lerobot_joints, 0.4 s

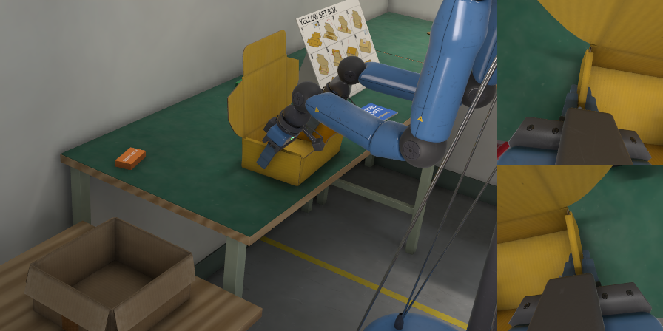R joints -18 -2 99 -8 -72 18, 500 -112 41, 44 0 -90, 0 -100 0, 13. L joints -13 -3 100 -6 -72 14, 502 138 40, 43 0 -90, 0 -100 0, 13. Torso joints 741. Base. Camera -258 1597 870, 43 -78 -46, -85 -52 8
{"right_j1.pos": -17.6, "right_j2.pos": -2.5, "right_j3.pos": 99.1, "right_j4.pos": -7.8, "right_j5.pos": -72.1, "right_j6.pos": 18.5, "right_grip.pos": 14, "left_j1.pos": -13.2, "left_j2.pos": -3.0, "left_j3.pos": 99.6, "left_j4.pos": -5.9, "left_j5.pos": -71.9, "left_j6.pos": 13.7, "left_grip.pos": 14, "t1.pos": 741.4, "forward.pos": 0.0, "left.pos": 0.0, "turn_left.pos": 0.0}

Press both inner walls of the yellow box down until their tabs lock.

{"right_j1.pos": -17.1, "right_j2.pos": -2.1, "right_j3.pos": 97.3, "right_j4.pos": -7.9, "right_j5.pos": -71.1, "right_j6.pos": 18.7, "right_grip.pos": 24, "left_j1.pos": -12.3, "left_j2.pos": -2.8, "left_j3.pos": 98.3, "left_j4.pos": -5.0, "left_j5.pos": -71.0, "left_j6.pos": 12.3, "left_grip.pos": 30, "t1.pos": 740.6, "forward.pos": 0.0, "left.pos": 0.0, "turn_left.pos": 0.0}
